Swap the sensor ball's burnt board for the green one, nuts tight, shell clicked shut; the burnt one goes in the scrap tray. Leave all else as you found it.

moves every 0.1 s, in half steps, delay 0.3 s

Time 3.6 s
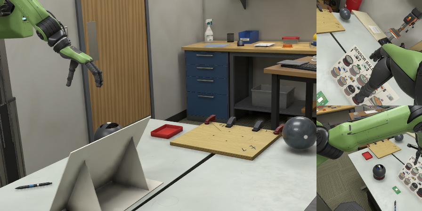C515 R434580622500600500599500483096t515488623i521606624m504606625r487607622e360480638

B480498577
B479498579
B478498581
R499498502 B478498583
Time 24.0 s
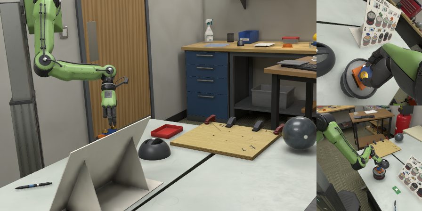C515 R444642705499600503503503400032t515523624i524570625m506571625r490540566e372576715

R500516500503500501500
R500530500
R500532500505500502500
R500526500
R500514500
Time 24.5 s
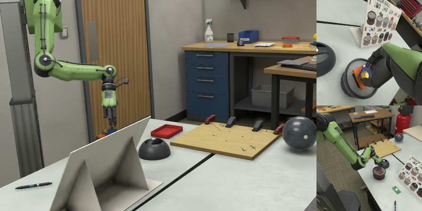C515 R444643705499600503503503400032t515523624i524570625m506571625r490540566e372577715

R498508501
hold
Ri500501501
Ri500502501
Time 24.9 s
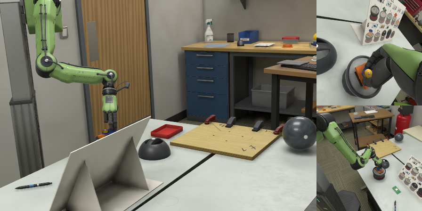C515 R444648705498600505503505400031t515523624i523569625m506571625r490540566e373578717

R498504501
R498500501t500503500i501498500m500497500
Rt500510500i500496500m500490500
Ri500495500
Rt500498500i500495500m500496500
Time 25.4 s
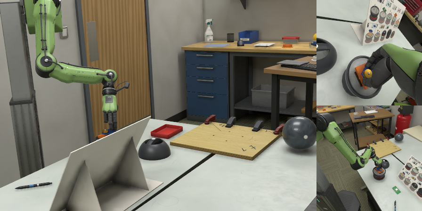C515 R444648705498600505503505400031t515523624i523569625m506571625r490540566e373578717

Ri500495500
R500500500500500500500t500505498i500499499m500498499
Rt501516497i499496499m499493498r500500498
Rt502523494i499493497m499490496r500500497
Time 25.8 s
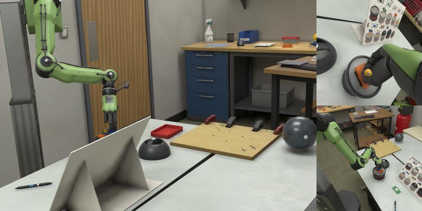C515 R444648705498600505503505400021t515527624i524563625m507563625r490540566e373578717

Rt502523493i499492497m499490496
Ri499492497m500488495r500500497
Rt501522493r500500497
hold
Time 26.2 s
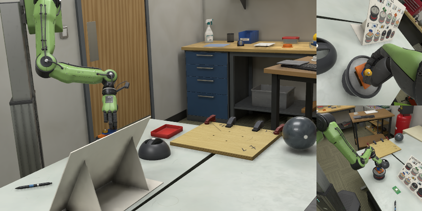C515 R444648705498600505503505400017t516530624i523561625m506562625r490540564e373578717

Rr500500497
R500500500500496500500
R499500498501470496500r500501497
R499500498502440493500
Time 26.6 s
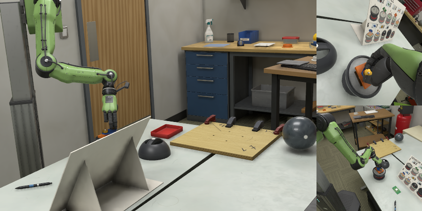C515 R444648705498600505503505400016t516530624i524560624m507562625r490540561e373578717

R499500498499418492500
R500500500495406493500t500523492r499501499
R500500500490398497500
R501500502486396496500
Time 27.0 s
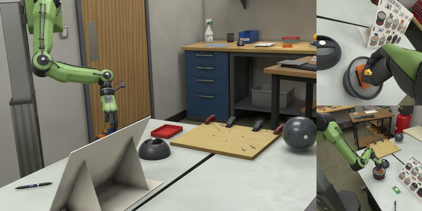C515 R444648705499600505524505403016t516530624i524560624m507561625r490541557e368575713

R499500503480398498500i499493498m499490496r500501499
R499500503474402499500
R499500503470412498500
R499500503469424496500t498521492i498492497m500488494
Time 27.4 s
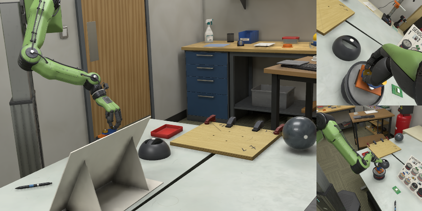C515 R444648705500600499582499443016t517530624i524560624m507561625r490542557e359565703

R500502500480450497500
R501502497490478497500
hold
hold
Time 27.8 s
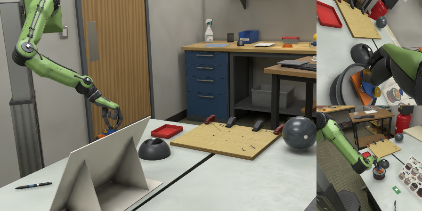C515 R443647706507598480600494504016t517531624i524561625m506562626r490543556e357560699

R503500497t498515495i499493498m499490495
Rt499505499i500498500m500496499
Rt500499500i500501500m500501500
Rt500498500i500502500m500502500
Rt500497500i500503500m500503500
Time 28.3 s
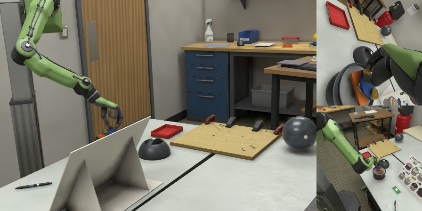C515 R443647706510597477599493514017t517531624i524562625m507563626r490543556e356559698

Rt499496500i500504500m500504500
Rt498494500i500505500m500506499r500498504
R502502499500498500500t498494500m499504499r500497506
Rt498494500m499502499r500497507
R501500502500500500500t498495501r500499506
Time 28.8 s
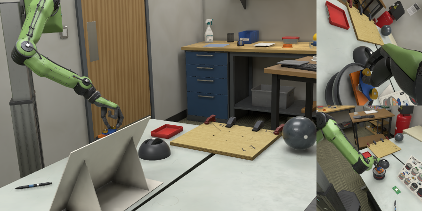C515 R443647705510597477599493514025t517527624i524566625m507568626r490543556e357559698

R500500500503506501500m500499500
R502500499513530502500
R503500497527560503500t500499501r500501501
R505500496530580502500
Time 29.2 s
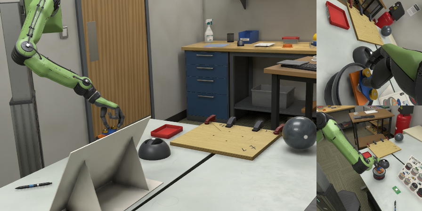C515 R443647705511597477599493515033t515522624i524569625m506570625r490539563e357559698

R504500494528590501500t501501500
R505498496523600500500t501503500
R503498497520606502500
R501500497511608502500t501503500
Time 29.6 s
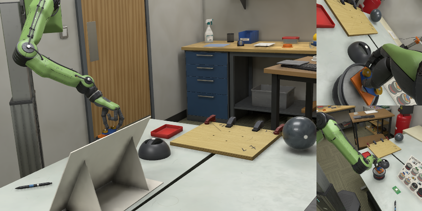C515 R443648705502599490597495476034t514520625i524569625m506570625r490540565e358561700

R501500497506610506500
R501498497501612508500
R502498499497608510500t500505499i499497500m500496500
R500498500493602505500t500506499i499496500m500495500
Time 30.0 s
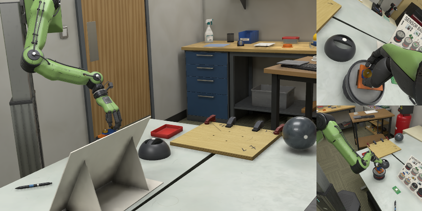C515 R444648705500600504554504416031t515523625i524569625m506570625r490540566e363571708

R498498501489596500500t500506500m500495500
R496498501483590493500i500496500m500495500
R496498501481576490500t500498500i500496500m500499500
R498498501487548492500t500501499i500499500m500499499
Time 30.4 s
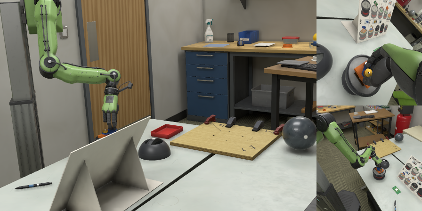C515 R444648705499600504477504403024t515527624i523567625m506566625r490540566e378580721

R500500500495516498500t501507498m500497498
R501500496508474504500t501512497i500498499m499494498r500500497
R501498496517438511500t501510498
R500498494517418511500t501510498m500494498r500500497
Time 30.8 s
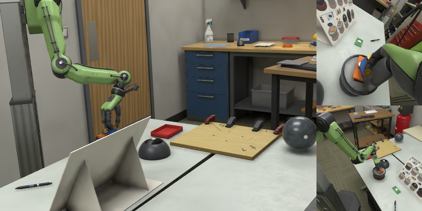C515 R444648705504600492431497428021t515528624i523563625m507565626r490540566e388581727

R501500496515406507500t500511497i499498499m500494498r500500497
R499500496509396501500t499513496i499497499
R497500499504390494500t498515496r500501497
R497500499501388491500r500501497
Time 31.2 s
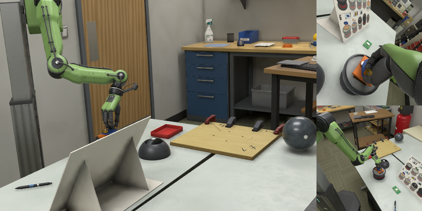C515 R444648705500600501460501408017t516530624i524562624m506563625r490541563e382580723

R498500501497386492500t497515496
R498500501490386495500r500501497
R498500501484388497500
R498500501478394499500t496515495r500501498
